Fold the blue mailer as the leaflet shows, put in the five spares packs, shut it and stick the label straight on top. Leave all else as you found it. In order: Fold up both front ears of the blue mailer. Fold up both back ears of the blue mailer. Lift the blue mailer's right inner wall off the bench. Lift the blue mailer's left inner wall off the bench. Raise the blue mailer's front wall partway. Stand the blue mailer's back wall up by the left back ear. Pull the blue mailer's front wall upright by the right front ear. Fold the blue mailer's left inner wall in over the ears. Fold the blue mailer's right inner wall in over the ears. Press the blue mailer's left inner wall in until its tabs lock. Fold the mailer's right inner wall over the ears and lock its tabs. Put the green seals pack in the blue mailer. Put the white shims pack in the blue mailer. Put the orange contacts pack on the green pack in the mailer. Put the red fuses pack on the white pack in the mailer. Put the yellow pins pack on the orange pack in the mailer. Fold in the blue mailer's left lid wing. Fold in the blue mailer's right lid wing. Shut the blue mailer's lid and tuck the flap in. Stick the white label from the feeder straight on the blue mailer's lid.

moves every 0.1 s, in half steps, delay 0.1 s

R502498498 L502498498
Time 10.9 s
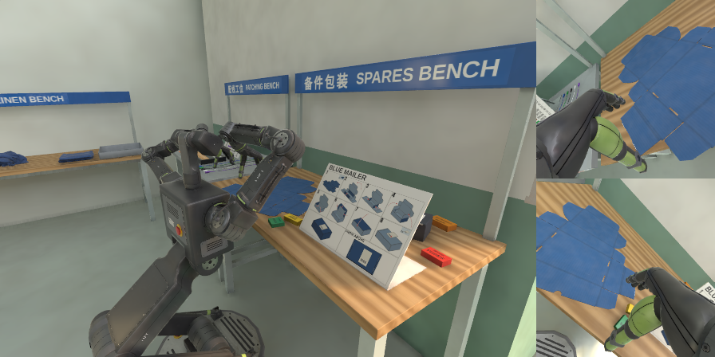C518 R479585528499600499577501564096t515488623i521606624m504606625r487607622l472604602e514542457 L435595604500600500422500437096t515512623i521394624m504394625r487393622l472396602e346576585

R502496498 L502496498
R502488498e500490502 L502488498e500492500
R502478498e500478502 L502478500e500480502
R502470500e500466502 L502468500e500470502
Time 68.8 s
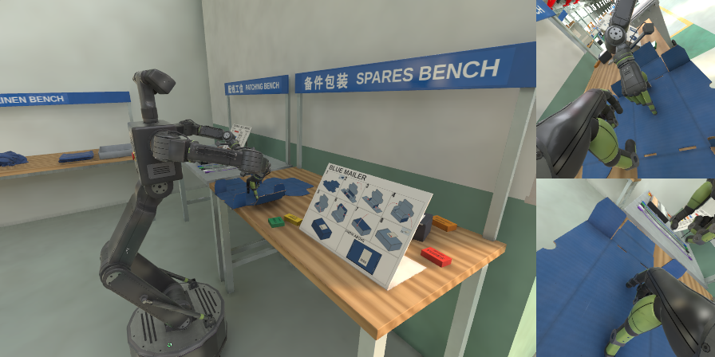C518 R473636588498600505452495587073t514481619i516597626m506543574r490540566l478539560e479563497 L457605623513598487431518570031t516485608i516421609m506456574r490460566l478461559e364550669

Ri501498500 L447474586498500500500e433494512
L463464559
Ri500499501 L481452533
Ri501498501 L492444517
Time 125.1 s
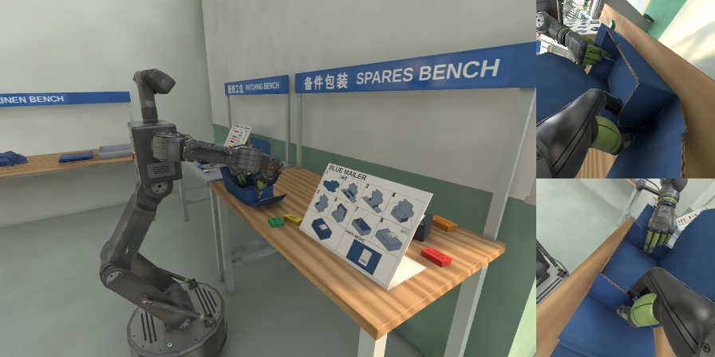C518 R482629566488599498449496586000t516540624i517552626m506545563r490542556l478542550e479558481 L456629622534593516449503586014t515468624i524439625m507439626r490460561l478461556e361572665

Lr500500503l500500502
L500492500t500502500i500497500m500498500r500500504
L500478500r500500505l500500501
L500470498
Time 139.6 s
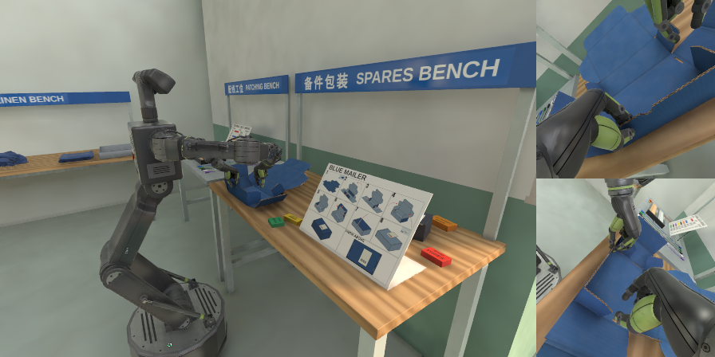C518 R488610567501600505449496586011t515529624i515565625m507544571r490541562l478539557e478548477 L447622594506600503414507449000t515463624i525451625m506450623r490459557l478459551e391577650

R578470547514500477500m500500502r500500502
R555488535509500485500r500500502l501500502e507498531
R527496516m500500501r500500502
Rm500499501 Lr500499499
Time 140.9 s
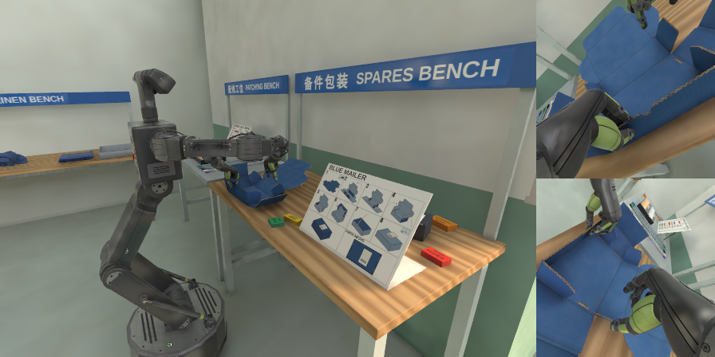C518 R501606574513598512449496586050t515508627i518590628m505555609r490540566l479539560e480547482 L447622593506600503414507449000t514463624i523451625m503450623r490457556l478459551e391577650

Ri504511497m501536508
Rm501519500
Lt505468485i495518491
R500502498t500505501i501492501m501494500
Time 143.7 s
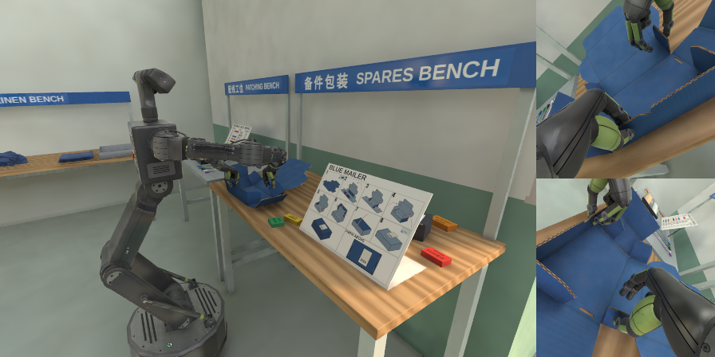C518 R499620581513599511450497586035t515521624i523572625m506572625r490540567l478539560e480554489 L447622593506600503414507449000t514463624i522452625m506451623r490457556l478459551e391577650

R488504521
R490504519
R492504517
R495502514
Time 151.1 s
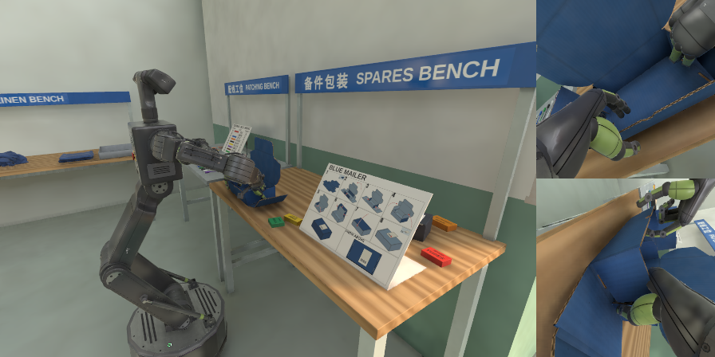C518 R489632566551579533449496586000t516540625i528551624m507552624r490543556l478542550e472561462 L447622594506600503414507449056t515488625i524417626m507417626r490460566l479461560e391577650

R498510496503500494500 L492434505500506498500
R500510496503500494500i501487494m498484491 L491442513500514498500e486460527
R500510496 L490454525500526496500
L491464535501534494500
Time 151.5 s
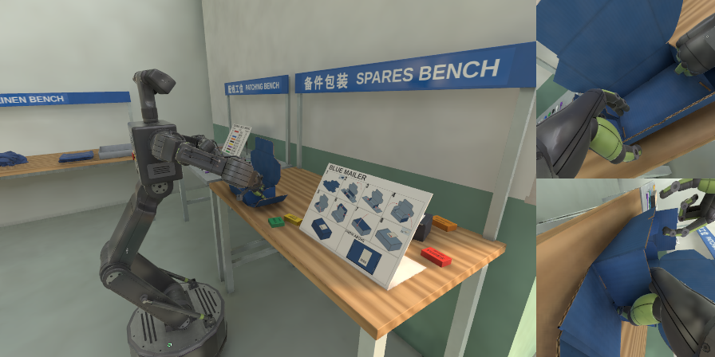C518 R489632566554577535449496586000t516541625i522552624m506553625r490543556l478542550e471564461 L446608595508600503411508456062t515492624i524414626m507415626r490460566l479461560e388568655

Ri496486493 L488472541501538494500
L488472543501538494500
R498510496 L488472541499538494500
Rt509535481i499487494 L490472541498540496500
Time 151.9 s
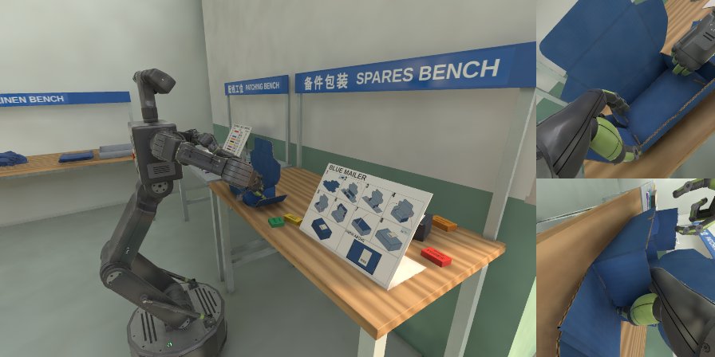C518 R489632567554577535449496586000t516541624i521553624m506553625r490543556l478542550e471564461 L444603603512599502403512479062t515492624i524414626m507415626r490460566l479461560e375564663

L491472539500540496500
L491470539501538494500
L490472541499538494500
L490472541499538494500
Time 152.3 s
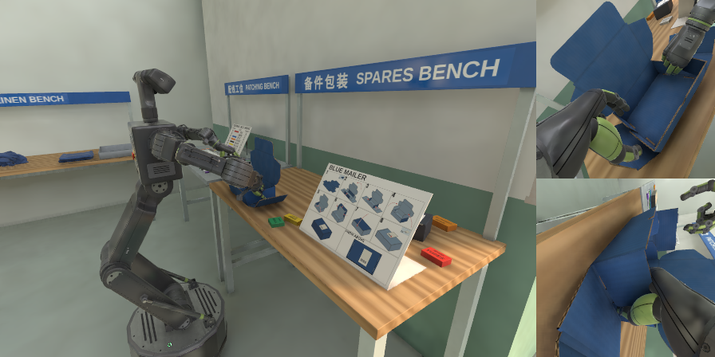C518 R489632567554577535449496586000t516541624i522553625m506553625r490543556l478542550e471564461 L442596613515599497402516511062t515492624i524414626m507415626r490460566l479461560e353556670

L490470541501538494500
L491474539501540494500
L492484545497538492500
L492494551493538491500
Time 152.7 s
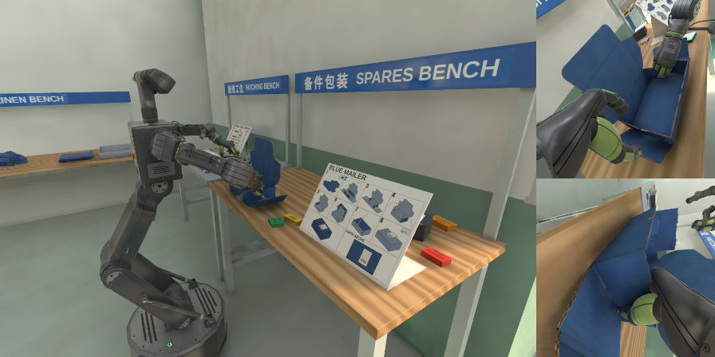C518 R489632567554577535449496586000t516541624i522553625m506553625r490543556l478542550e471564461 L441591620518598493408519535062t515492624i524414626m507415626r490460566l479461560e344552671

L491504555491538491500
Rt508534481 L493510556491538489500
L495510556491536489500
L495510556491536489500
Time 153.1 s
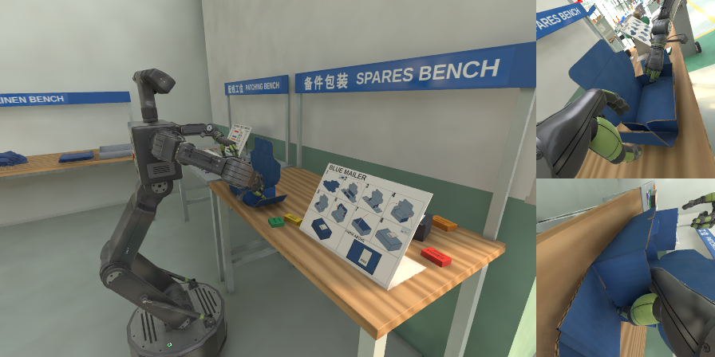C518 R489632567554577535449496586000t516541624i522553625m506553625r490543556l478542550e471564461 L440592634522596480425529559062t515492624i524414626m507415626r490460566l479461560e339555670

L493510556489538489500e526516500
L493510556489538489500e536520499
L495508556491538487500e548522498
L496510552491534489500
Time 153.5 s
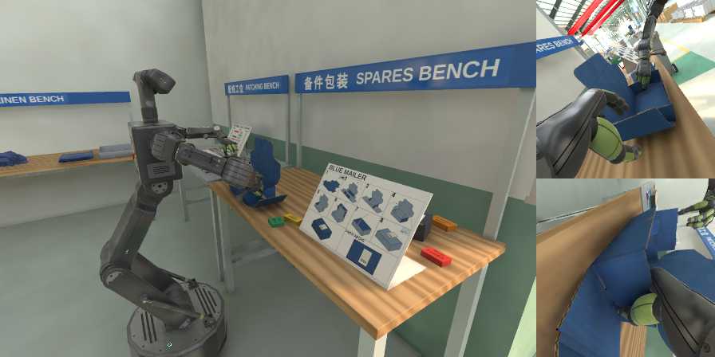C518 R489632567554577535449496586000t516541624i522553625m506553625r490543556l478542550e471564461 L439594646522591466446540574062t515492624i524414626m507415626r490460566l479461560e346560670

L497506536495524494500
Rt507534482m499483490 L499502516498512498500
hold
hold
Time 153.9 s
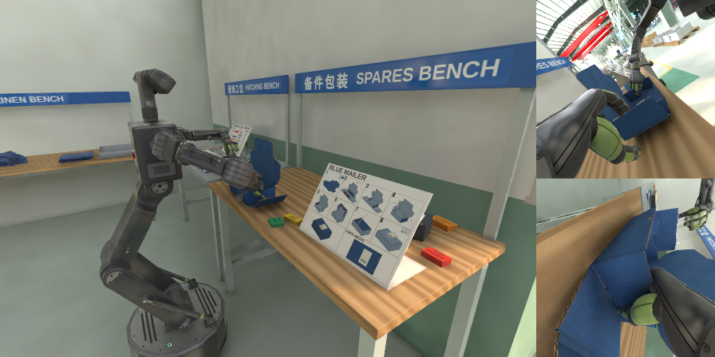C518 R489632567554577535449496586000t516541624i522553625m506553625r490543556l478542550e470564461 L439596653521589459459546579062t515492624i524414626m507415626r490460566l479461560e352562669

hold
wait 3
L500500496
hold
hold
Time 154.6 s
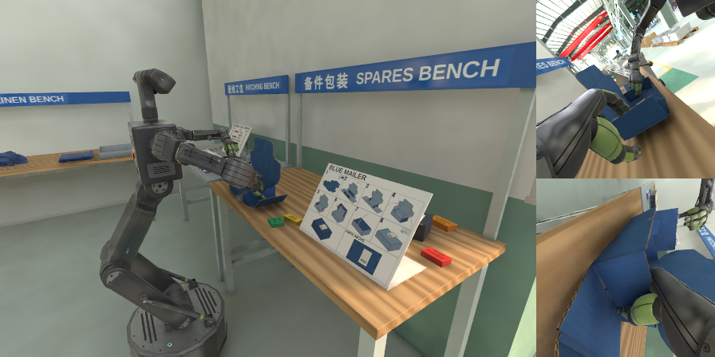C518 R489632567554577535449496586000t515541624i522553625m505553625r490543556l478542550e471564461 L439596652521589460459545579062t515492624i524414626m507415626r490460566l479461560e352562669

hold
R501510494500502498500 L506528480496500498500
R501510494500502496500t506533482 L511558465494500496500
R501512494503502494500 L513570463494500496500
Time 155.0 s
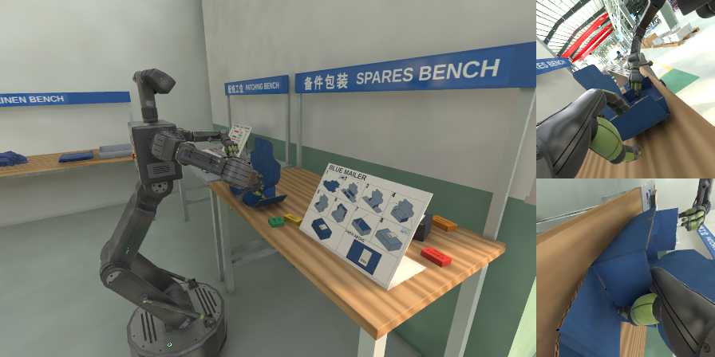C518 R489632567554576535449497586000t515541624i522553625m505553625r490543556l478542550e470565461 L440602649522588457460548578062t515492624i524414626m507415626r490460566l479461560e352565668

R501512494503502494500 L515562467496500498500
R501512492503500494500 L520536460e517516493
R501512494503500494500 L524508450e514504497
L527490446e516498499
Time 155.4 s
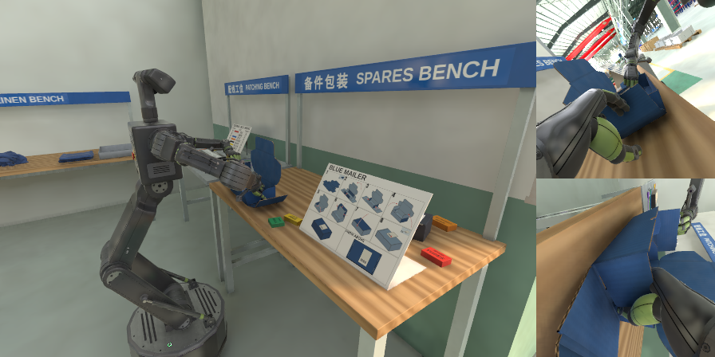C518 R489632567556574536449497586000t515541624i522553625m505553625r490543556l478542550e469566460 L444611640523587456460550577062t515492624i524414626m507415626r490460566l479461560e355569667

L527488446500500500500
L527490446
L527496444
L527504444
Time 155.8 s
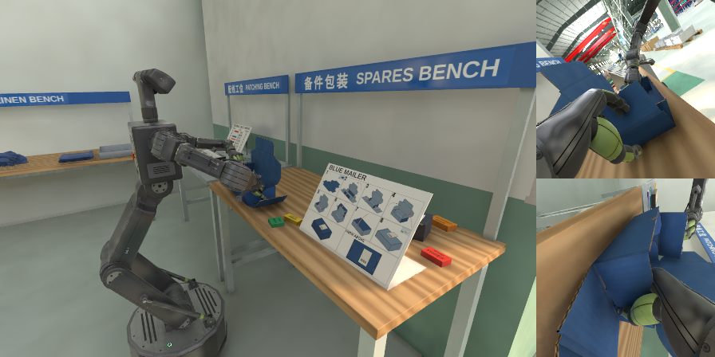C518 R489632567556574536449497586000t515541624i522553625m505553625r490543556l478542550e469567460 L450609629523587456460550577062t515492624i524415626m507415626r490460566l479461560e359570666

L527508446
L522516452502500500500
L520522458504500500500
Rt505533483i499488495m499482490 L515528465508500503500e523502494
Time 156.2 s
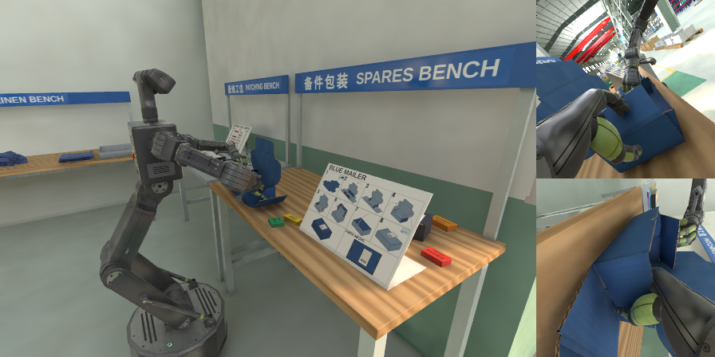C518 R489632567556574536449497586000t515541624i522553625m505553625r490543556l478542550e469567460 L455613619522587457460549578061t515492624i524414626m507417625r490460566l479461560e364573664

L512532473511500507500m499497500
L508532481519500512500
R501514492 L505528486525500514500m499497501
L501518494519500510500m500499501
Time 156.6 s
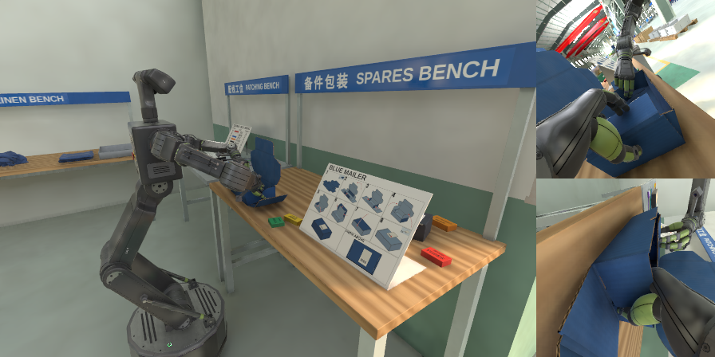C518 R489632567557574536449497586000t515541624i524553625m506553625r490543556l478542550e469567460 L457618615518592465458539582063t515492624i524414626m506414624r490460566l479461560e368572664

hold
hold
L496512500512500503500t500494500i500499500m500499501
L496516498522498502500m500500501
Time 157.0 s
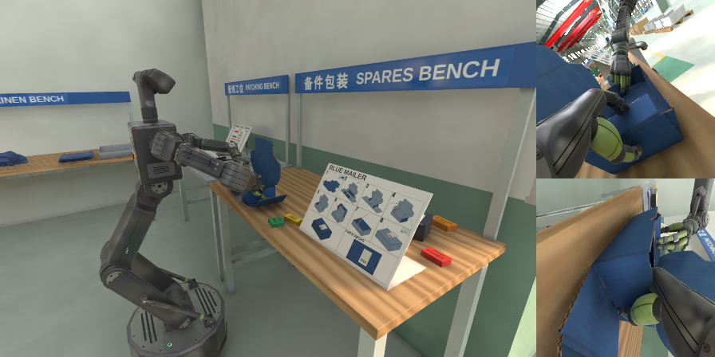C518 R489632567557574536450497586000t515541624i524553625m506553625r490543556l478542550e469567460 L457619615516594470457534584064t515492624i524414626m506412625r490460566l479461560e369570664

L494518497526496502500
L494522497528498504500t500496500m500500501
L494528499530498505500t500496500
L496536502532498503500i500501500e516474501
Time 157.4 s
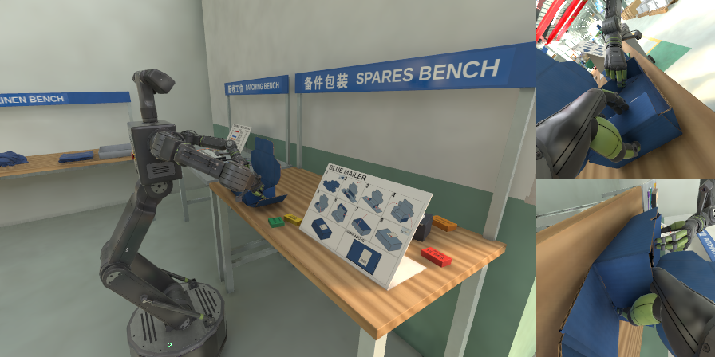C518 R489632567557574536450497586000t515541624i524552625m506553625r490543556l478542550e469567460 L457618615518598488455519587059t515485624i524410625m506411624r490460566l479461560e370565665

Ri497489495m498482488 L496544504534498503500t500497500
L497552508538498505500t500501500m500501501
L497558510540498507500t500488498i499511501m499507501r500500498l500500499
L497566512541498510500t501475495i499519501m499513501r500500497l501500497
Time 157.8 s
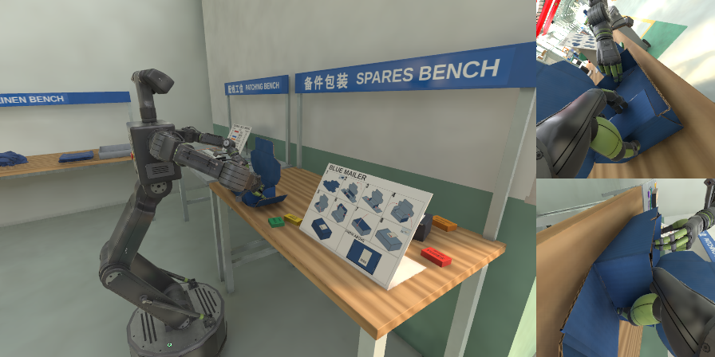C518 R489632566557574536450497586000t515540624i523552625m506552625r490543556l478542550e469567460 L457618615522597503455508589062t516485624i523405624m507411623r490460566l479461560e371560666

L496568518541498510500t502466490i499524500m499517501
L496574524541498512500t502465491r500500497l501499497
L496580528541496516500t502464490m500516502r500500497l501499497
R506504504500500500500 L506504504498500502500r500500497
